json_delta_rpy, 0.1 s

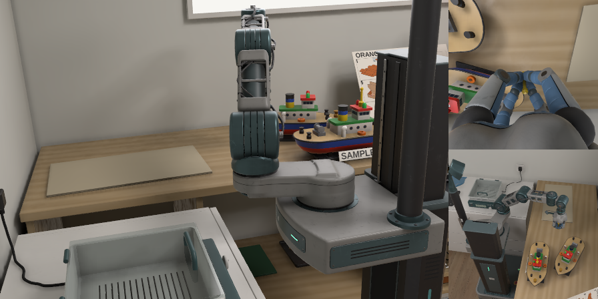R 72 -504 171, 0 0 -100, 66 -75 0, 1, tips 0 -8 158, 11 0 158, 0 12 158, -9 0 157. Base. Camera 548 1013 557, -22 -92 -32, -97 25 -4

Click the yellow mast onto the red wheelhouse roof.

{"arm": {"position": {"x": -25.0, "y": -9.2, "z": 5.4}, "rotation": {"roll": -0.2, "pitch": -0.5, "yaw": -2.5}, "grip": 0.00, "thumb": {"thumb_x": 0.0, "thumb_y": 0.0, "thumb_z": 0.9}}}
